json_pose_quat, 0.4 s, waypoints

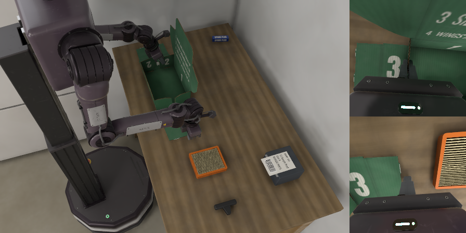R 389 -239 22, 0 0 -100, -14 -99 0, 0. L 461 194 54, 38 -5 -93, -14 -99 -1, 2. Base. Camera 8 -861 1235, 25 51 -82, 90 -44 0
{"right": {"position": [0.389, -0.239, 0.022], "rotation": [0.001, -0.997, 0.071, 0.000], "gripper": 0.000}, "left": {"position": [0.461, 0.194, 0.054], "rotation": [0.011, 0.979, -0.068, 0.192], "gripper": 0.002}, "base": [0.000, 0.000, 0.000]}

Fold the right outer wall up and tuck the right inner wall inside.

{"right": {"position": [0.390, -0.239, 0.022]}, "left": {"position": [0.460, 0.193, 0.048], "rotation": [0.009, 0.980, -0.070, 0.185], "gripper": 0.000}}
